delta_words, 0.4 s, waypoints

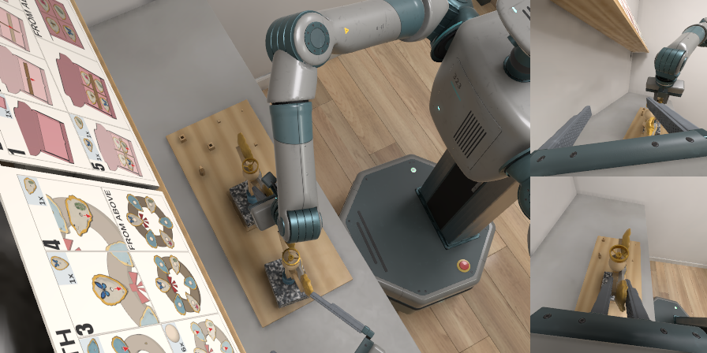R -20 1198 478, -28 77 58, 89 -1 45, 26. L 46 1116 152, -79 7 61, 58 -23 78, 128. Base. Camera 1404, -1 92 39, 100 1 0

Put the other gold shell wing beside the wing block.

R down 1 away 1 tipaway 0 open 14 L right 0 B500500500
